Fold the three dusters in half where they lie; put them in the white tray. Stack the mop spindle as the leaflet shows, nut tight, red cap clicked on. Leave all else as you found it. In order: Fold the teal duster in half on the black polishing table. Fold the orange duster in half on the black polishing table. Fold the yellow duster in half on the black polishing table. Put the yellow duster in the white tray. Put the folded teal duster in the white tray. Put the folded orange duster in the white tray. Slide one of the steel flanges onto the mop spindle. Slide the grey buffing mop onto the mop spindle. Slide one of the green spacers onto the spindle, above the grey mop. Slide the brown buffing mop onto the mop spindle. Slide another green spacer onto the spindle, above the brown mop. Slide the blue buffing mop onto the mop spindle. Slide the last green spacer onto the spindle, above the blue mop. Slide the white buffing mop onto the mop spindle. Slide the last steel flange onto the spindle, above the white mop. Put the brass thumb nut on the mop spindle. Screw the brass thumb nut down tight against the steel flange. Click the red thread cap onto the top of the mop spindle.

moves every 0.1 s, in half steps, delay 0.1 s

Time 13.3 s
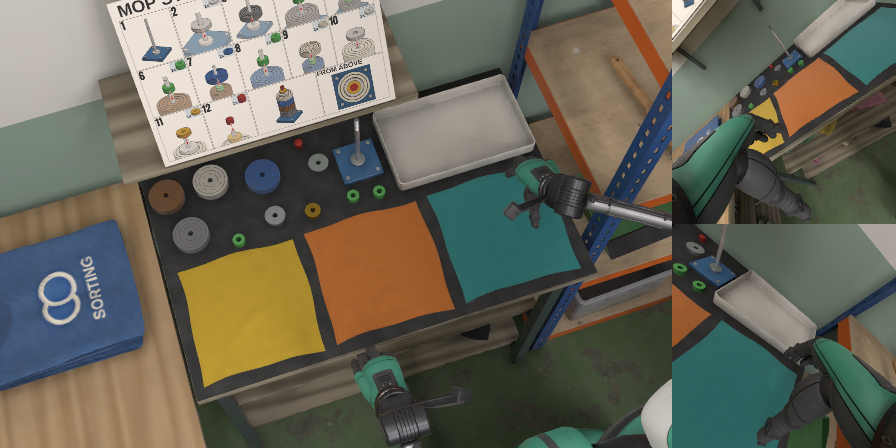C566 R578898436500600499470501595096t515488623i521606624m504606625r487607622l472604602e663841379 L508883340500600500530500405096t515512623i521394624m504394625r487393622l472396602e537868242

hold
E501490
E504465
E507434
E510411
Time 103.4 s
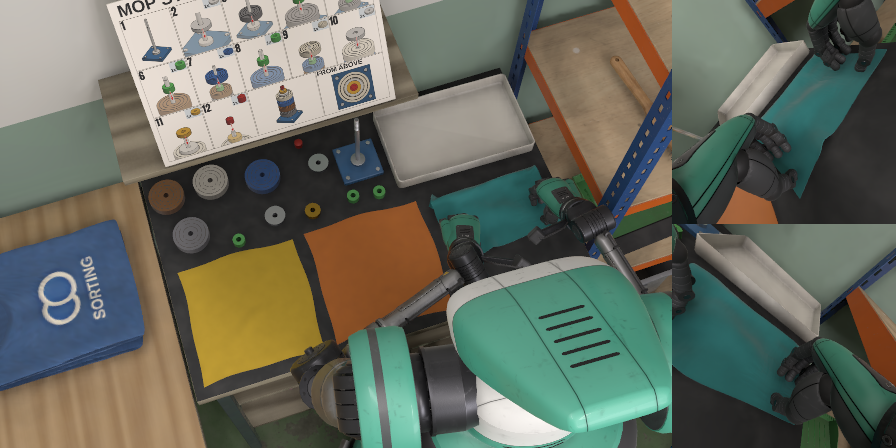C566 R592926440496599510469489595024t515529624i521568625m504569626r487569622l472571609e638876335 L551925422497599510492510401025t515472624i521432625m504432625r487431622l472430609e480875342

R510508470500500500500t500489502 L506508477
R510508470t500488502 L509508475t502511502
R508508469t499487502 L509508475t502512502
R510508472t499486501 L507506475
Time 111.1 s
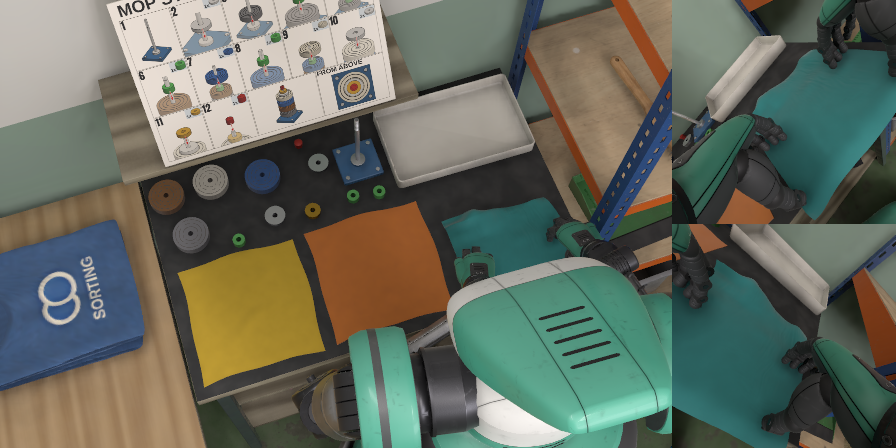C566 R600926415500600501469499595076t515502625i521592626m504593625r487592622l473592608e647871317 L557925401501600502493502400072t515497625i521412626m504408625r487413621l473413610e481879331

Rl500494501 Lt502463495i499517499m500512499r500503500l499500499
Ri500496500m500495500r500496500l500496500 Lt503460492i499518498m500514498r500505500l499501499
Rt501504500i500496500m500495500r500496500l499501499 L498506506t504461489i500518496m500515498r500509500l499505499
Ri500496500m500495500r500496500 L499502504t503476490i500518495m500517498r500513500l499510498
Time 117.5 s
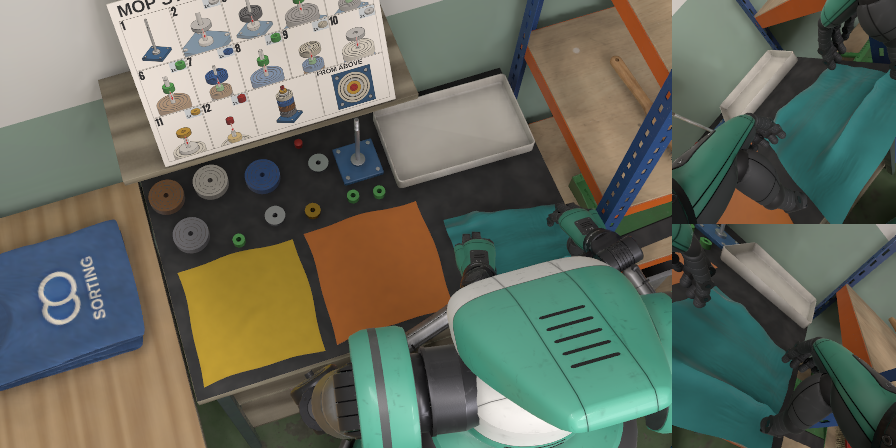C566 R598915419498600507469493595080t515499624i521594626m504594625r487595622l472596607e648871319 L556915405501600506493507400080t515501625i521406625m504406625r487405621l473408608e480878333

R498496508502500501500 L496496507
R498496508 L498496506502500501500
L499498504
hold
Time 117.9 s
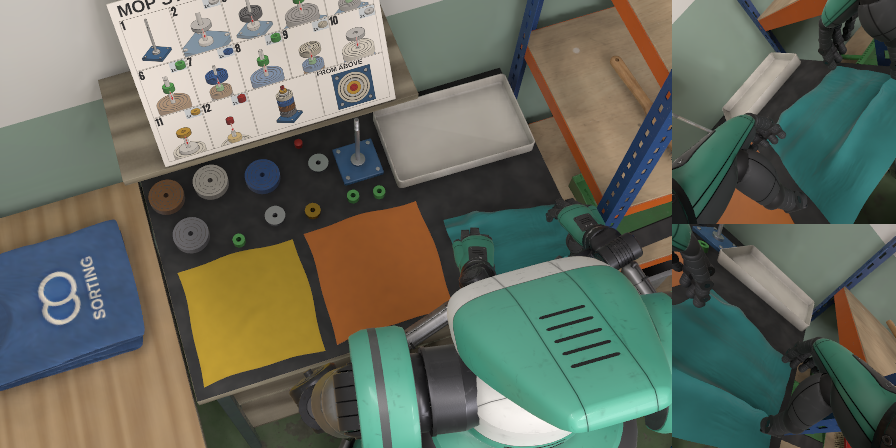C566 R598914421498600508469492595080t515499624i521594626m504594625r487595622l472596607e647871320 L555914407500600508493508401080t515501625i521406625m504406625r487405621l473408608e480878333

hold
hold
R499504504t500506500i500495500m500494500r500495500l500495502 L498502506498500499500t500496500i500506500m500505500r500505500l499503501
R498506508498500499500t500511500i500490500m500489500r500490500l500490502 L497506510496500499500
R497510512496500499500t500512500i500489500m500489500r500489500l500489502 L496508514496500499500t500496500i500506500m500505500r500506500
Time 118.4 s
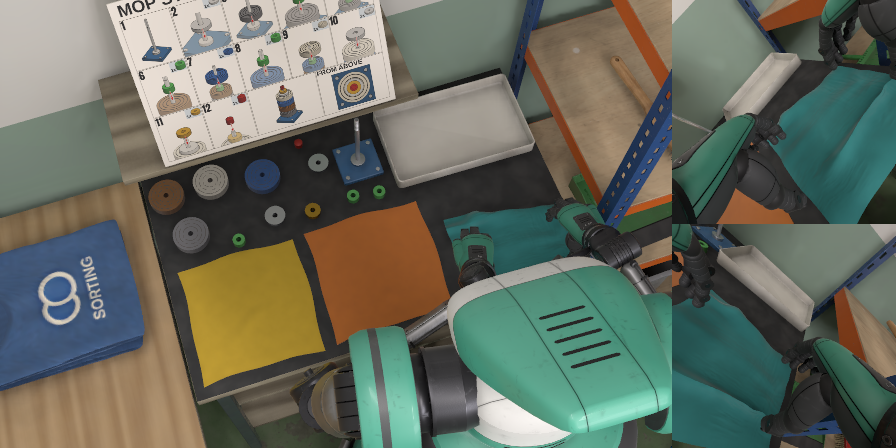C566 R598915422498600508469492595069t515504624i521588626m504588625r487589622l472590609e647871321 L555914408501600507493507401073t515498625i521410625m504409625r487409621l473412610e480878334

R499512512494500498500t500509500i500496500m500498500r500494500l500496500 L496510515496500501500t500496500m500504500r500504500
R499514512494500498500t499500500i500499500m500499500r500499500l500499500 L494514515494500500500t500499500m500501500
R497516510494500498500t500501500i500499500m500499500r500498500l500499500 L494516513t500490500i500506500m500503500
R497518510t501514498i500491499m500494499 L497516512496500499500t500498500i500501500m500501500
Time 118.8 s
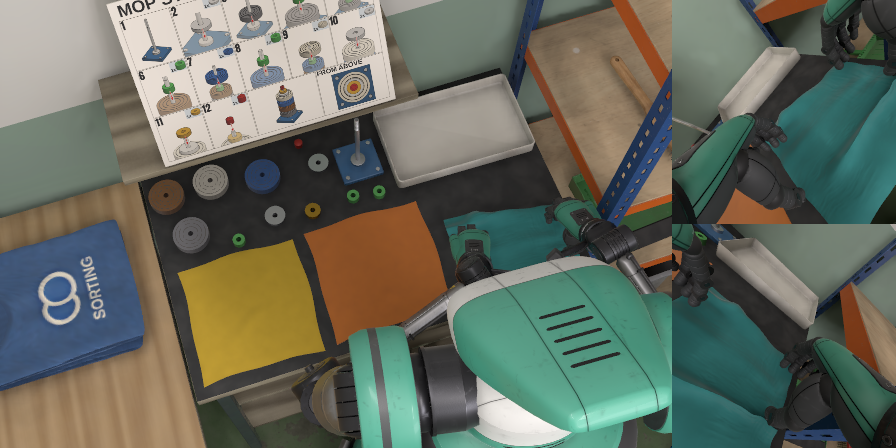C566 R597918424499600503469497595058t515511625i521583626m504584625r487583622l472585609e646873325 L554917411500600503493503400064t515493625i521415625m504413625r487413621l473414610e481877336

R500520508496500499500t500501500i500498500m500498500 L498518508t500494500i500503500m500503500
R500520506t499498500 L498520506498500501500t500502500i500497500m501500500l499496499
R499520504 L497520505498500501500t500502500i500498500m500499500e500498508
R499518504 L499518504498500499500m500499500
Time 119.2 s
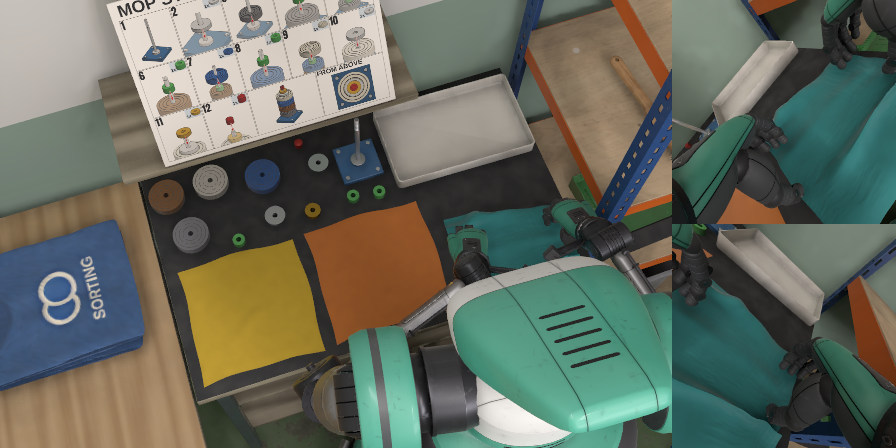C566 R597922426499600501469498595052t515513624i521581626m504581625r487582622l472584609e644873327 L554922412500600501493501400062t515491625i521414625m504414625r487413621l472411609e481877337

R501516504498500499500t500499500 L499518502l500499500
R499508502 L500510500
Ll500501500
hold
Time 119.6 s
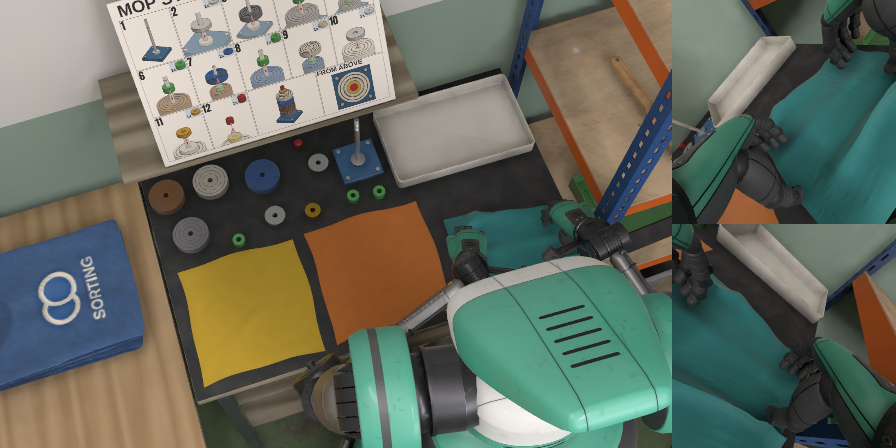C566 R597925426500600501469499595053t515513624i521581626m504581625r487582622l472584609e644874328 L553924413500600501493501400063t515492625i521414625m504414625r487413621l472411609e481877337

R500500500
L500500500
R500504500 L500504500
R500506500 L500508500
R500508500 L500508500
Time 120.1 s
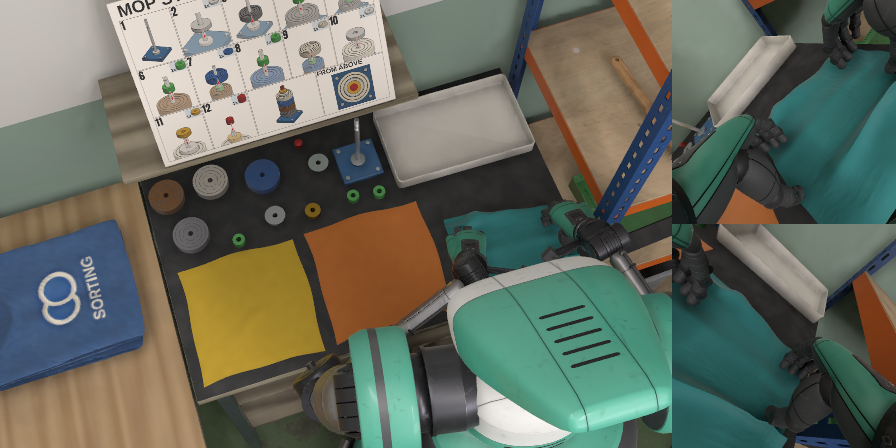C566 R597926426500600501469499595053t515513624i521581626m504581625r487582622l472584609e644874327 L553925413500600501493501400063t515492625i521414625m504414625r487413621l472411609e481877337

R500508500 L500508500
R500508500 L500508500
R501510498 L501510498
hold
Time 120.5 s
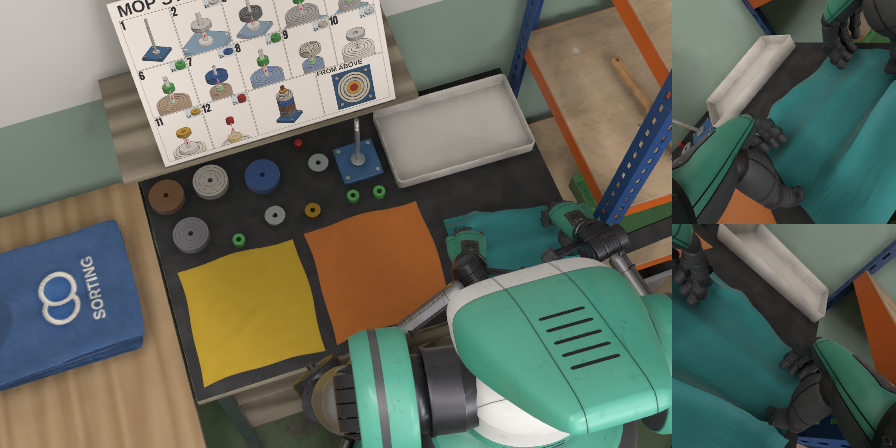C566 R597926426500600501469499595054t515512624i521581626m504581625r487582622l472584609e643874328 L553925413501600501493501400063t514493624i521414625m504414625r487413621l472411609e482877337

Rm501500500
hold
Rt501500501 Lt501500500
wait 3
R500510500498500499500 L500510500498500501500
R500510500496500499500 Lm501499501
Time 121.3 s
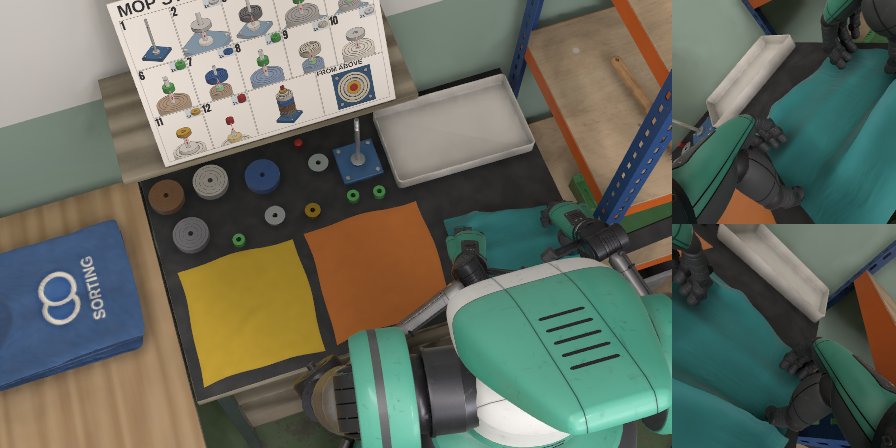C566 R597926426500600500469500595053t515513625i521581626m505581625r487582622l472584609e643874328 L553925413500600501493501400064t514493624i521414625m504414625r487413621l472411609e482877337

Rm499500500 Lt502500500
L501508498498500499500
hold
Rt502500500
Rt502500499 Lm500498501
Ri500501500m500501501
hold
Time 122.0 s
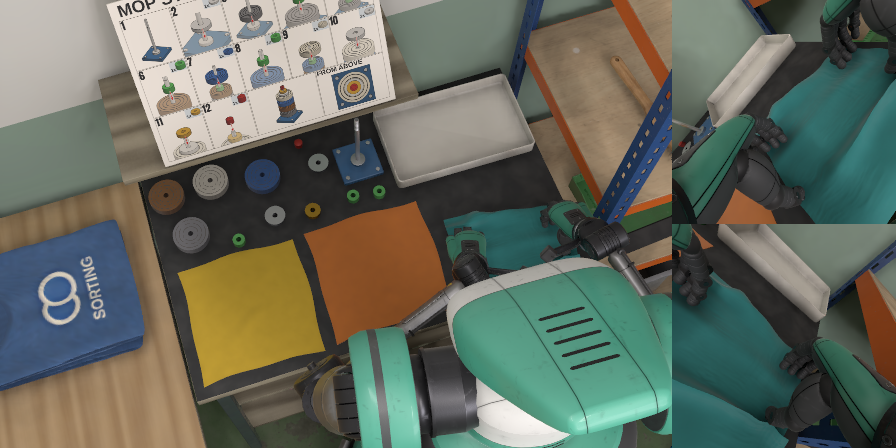C566 R597926426500600500469500595053t515512624i521581625m504581625r487582622l472584609e643874328 L553925413500600501493501400064t515493624i521414625m504414625r487413621l472411609e482877337

hold
Rt500502500i500499500m500499501r500498500l500498500 Lt501498500i500502500m500500501r500502500l500502500
Rt499505500i500495500m500495500r500495500l500495500 L500510500t500495500i500505500m500505501r500505500l500506500
Rr500495500l500495500 Li500505500r500505500
R503510497498500499500t499505500i500495500m500495500r500495500l500495500 Lt500494500i500505500m500505500r500505500l500505500
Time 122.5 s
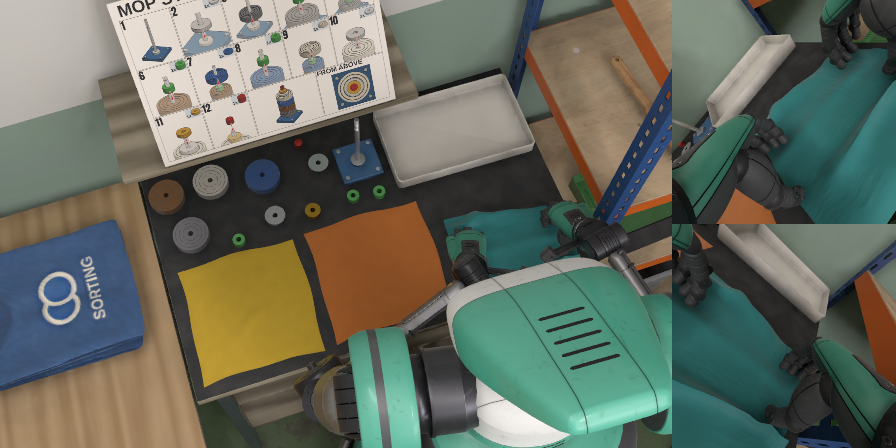C566 R597926427500600500469500595050t515514624i521578625m504579625r487578622l472579609e643874328 L553925413500600501493501400060t515491624i521418625m504415625r487417621l472417609e482877337

R503512497i500495500m500495500r500495500l501495500 L499510498498500499500i500505500m500505500r500505500l500505500
Rt500505500i500495500m500495500r500494500l501495500 L499510496500500500500t500495500i500505500m500501500r500505500l500505500
R503512497500502500500i500495500m500499500r500494500l500495500 Li500505500m501500500r500505500l500505500
Ri500494500r500494500l500495500 L499512498t500494500i500505500r500505500l500505500
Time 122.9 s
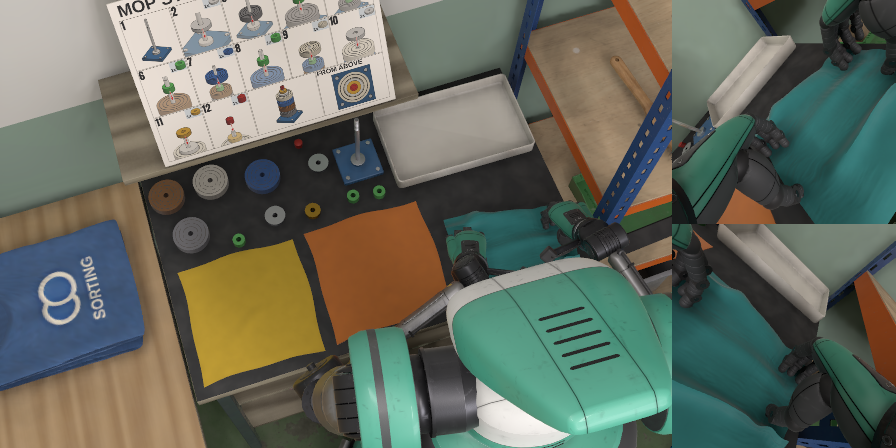C566 R597926426500600501470499595046t515515624i521574626m504578626r487571622l473573609e643874328 L554925413501600502493502400055t515490624i521424625m504415625r487423621l472423609e482877337

Rt500501500i500494500r500494500l500495500 Lt500494500i500505500r500505500l500505500
Ri500494500r500494500l500495500 L500510500i500505500r500505500l500505500
Ri500493500r500494500l500495500 L500510500502500501500t500494500i500505500m500500501r500505500l500505500
R501512498500500500500i500493499r500494500l500495500 Li500505500r500505500l500505500
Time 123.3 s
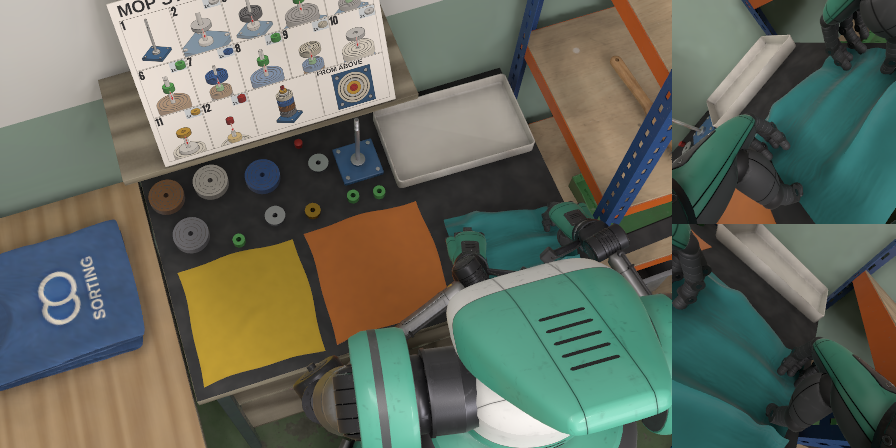C566 R597926427500600501470499595044t515514624i521570626m504578625r487563622l472566609e643874328 L554925412501600502493502400052t514489624i521429625m504415625r487429621l472429609e482878336

R501512496t500506500i500495499m500498500r500504500l500502500 L498510499t501498500i500505500r500505500l501505500
Rt501521497i500488497m500494499 L498510501i500505500r500505500l501505500
R502510499t503534491i500484494m500490497r500504500l500503500 Li500505500r500505500l500505500
Rt504540487i499482493m500489497r500499500l500499500 Li500505500r500505500l500505500
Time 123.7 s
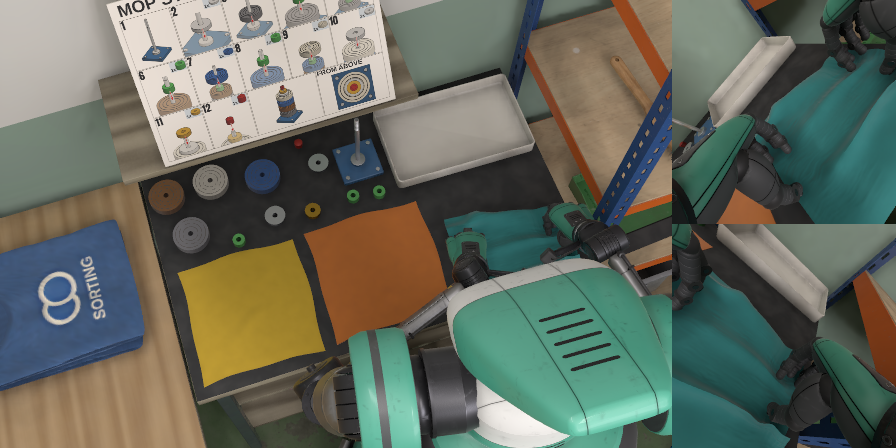C566 R597926426500600501470499595020t515529622i521557623m504572624r487566622l472568609e643874327 L554925412501600502493502400049t514489624i521436625m504414626r487436621l473436609e482878336

Rt503530488i499486495m500490498r500496500l500496500 Li500505500r500505500l500505500
R500506500t502518492i499487496m500493499r500495500l500495500 Li500506500r500505500l500505500
R501508498t503518492i500485495m500494499r500495500l500495500 Li500506500m500499500r500505500l500505500
Rt503520491i500483494m500495499r500494499l500495500 Lt500496500i500504499m500501499r500502500
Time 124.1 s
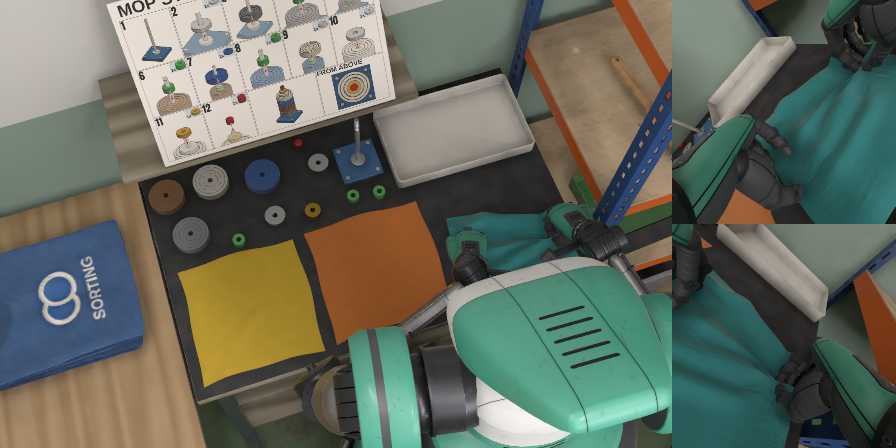C566 R597927426500600502470498595001t516541619i521555623m504561622r487561622l472563609e643874327 L554925413501600503493503400048t515490624i521439627m504415626r487442622l472442609e482877336

Rt503521491i499482494m500496500l500495500 Lt501483499i500509497m500505499r500492500l500490500
R499512498t503522490i496482493m500496500r500496500l501495500 L499510498498500501500t502469495i499516494m500509499
Rt504522489i493483493m501495499r500496500l501496500 Lt504456488i499521491m500511498r500494500l500492500
R499512496t505520490i493483493m501494499r500495500l500496500 Lt505459487i499516493m501511498r500501500l500501500
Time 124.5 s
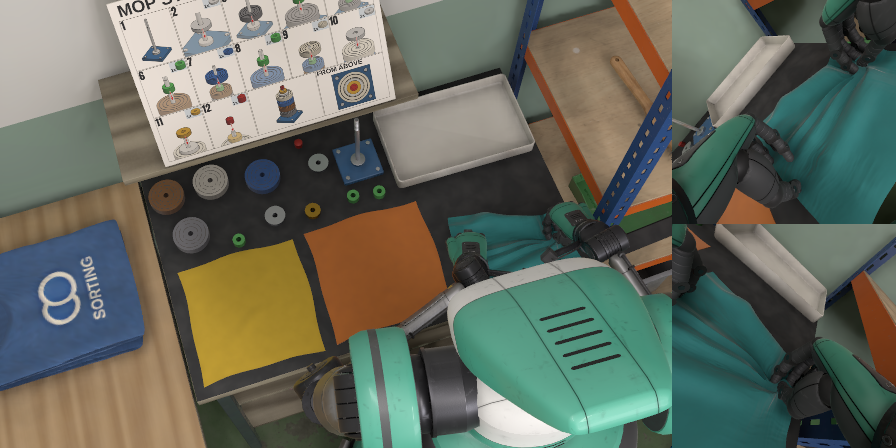C566 R597926427499600502470498595000t513546619i526551624m504558622r487555622l473556609e643874327 L554926412500600502493502400011t516465621i521455621m504423624r487435622l472433609e482878336

Ri494482493l500497500 Lt503477491i499512496m500511499r500506500l500506500
Rt506522489i495480491m500493498r500497500l500497500 L498506499i498514495m500509499r500507500l500507500
R507512498i497479490m500492497r500497500l500497500 L498508499t504481492i498518493m500508499r500507500l501507500
Rt508524488i497478490 L498510501t505479490i498520491m500507499r500507500l501506500
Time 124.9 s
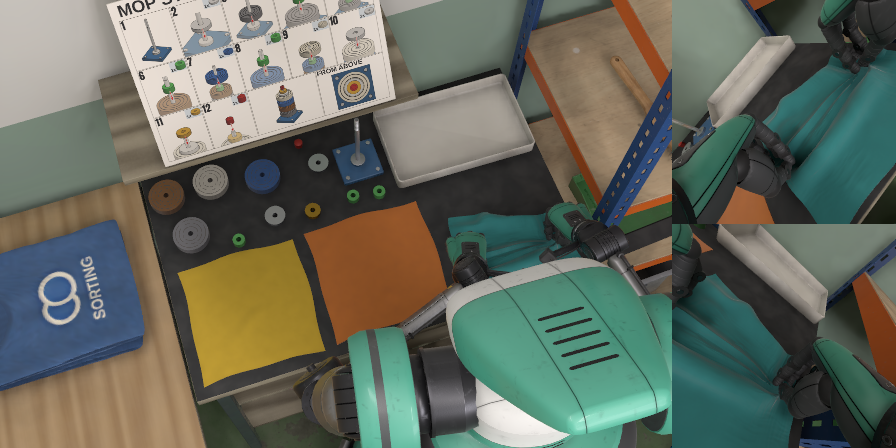C566 R597926426499600502470498595000t511545620i522551625m504558624r487551622l472552609e643874327 L554926412501600503493503400000t513458620i520454624m504434623r487442622l472441609e482878336

Rm501491497l500498500 L498512501t506478489m500507499r500506500l500505500
R504512499r500498500 Lt507478489m500506499r500506500l500505500
R505512497t508525487i496478489m501490496l500498500 Lt508483492m500505499l500504500
Ri496477489 Lm500505500
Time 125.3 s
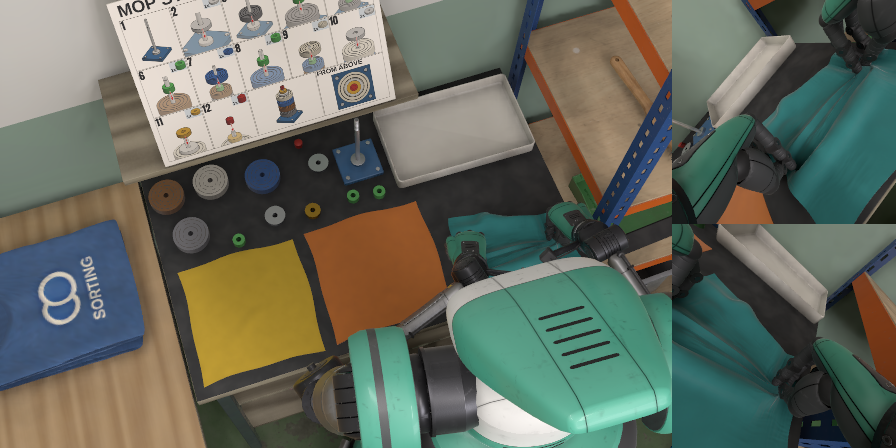C566 R597926426499600502470498595000t511545620i522550626m504558624r487548622l472550609e643874327 L554926413500600503493503400000t511450617i520460622m504439622r487449622l472447610e482878336

Rr500499500 Lt504514507i501494502m500494503r500502499l500502500
R500500500500500500500t508526486i496477488m500489496 L500500500500500500500t504510507m500494503r500503500l500503500
Lt504507506i501494502
R501502502 Lt505503504
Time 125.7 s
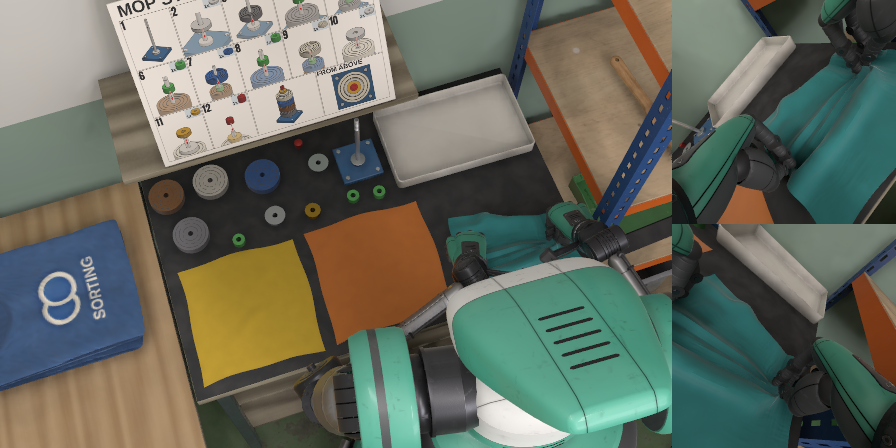C566 R597926426499600502470498595000t511546620i522551626m503558625r487548622l472549609e643874327 L554926413500600503493503400000t510454622i521456623m504437623r487452622l472451610e482878336

Ri496476488 Lt505502503
L499504502t505500502i500498501
Lt505500502
Lt506493497i499502499m500502500r500495500l500494500
